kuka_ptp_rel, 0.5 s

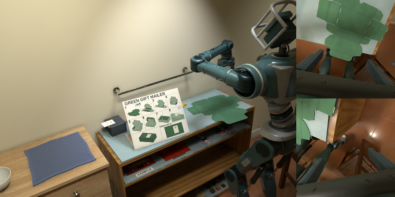R joints 28 55 -27 95 79 -105 -8, 391 -342 872, -23 25 -94, 48 -81 -33, 110. L joints 95 15 -83 96 96 -97 82, 417 -3 1055, 0 0 -100, 0 -100 0, 110. Torso joints 419. Base. Camera -778 1234 1765, 79 -42 -46, -50 -86 -7

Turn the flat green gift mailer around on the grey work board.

R: PTP_REL {A1 17.34, A2 -9.42, A3 -25.14, A4 -5.35, A5 -5.19, A6 3.39, A7 -8.83}
L: PTP_REL {A1 -0.12, A2 0.01, A3 -0.09, A4 0.07, A5 -0.13, A6 0.11, A7 0.04}
SET_torso({t1 1.4})
